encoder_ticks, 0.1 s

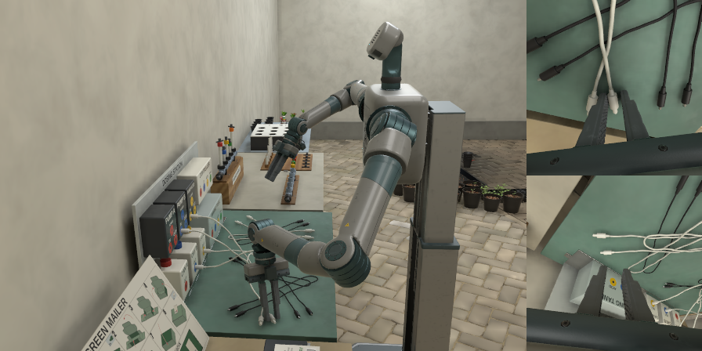R joints 68 88 -92 126 70 -36 8, 498 -399 195, 47 34 -81, -58 81 0, 25. L joints 28 53 -54 114 49 -101 167, 424 376 15, -11 22 -97, -89 -45 0, 22. Torso joints 826. Base. Camera 288 1671 887, 11 -94 -31, -99 -11 -3
2827,3051,997,3484,2843,1638,2137,25,2363,2646,1437,3348,2606,896,3953,22,826,0,0,2048

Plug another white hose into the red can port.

2827,3051,997,3484,2843,1638,2137,25,2363,2645,1436,3347,2606,896,3954,0,826,0,0,2048
